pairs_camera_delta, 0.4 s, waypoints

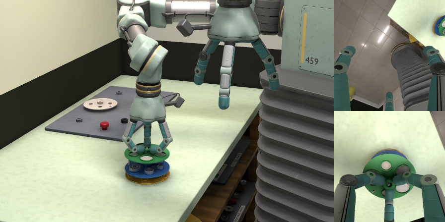R -49 99 1371, -3 94 34, 2 35 -94, 18, tips 0 -17 132, 15 8 132, -15 8 132. L 119 -43 1009, 1 94 34, -70 -24 68, 142, tips 0 82 147, 71 -41 147, -71 -41 147. Base. Camera 1430, -1 -94 -34

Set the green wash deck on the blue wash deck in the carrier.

R: position x=+0 y=+18 z=+7 rotation rx=+0.0 ry=+0.1 rz=+0.0 grip=-15 thumb thumb_x=+0 thumb_y=+2 thumb_z=-1 index index_x=-2 index_y=-1 index_z=-1 middle middle_x=+2 middle_y=-2 middle_z=-1 | L: position x=+0 y=+1 z=+0 | base forward=+0 left=+0 turn_left=+0.0
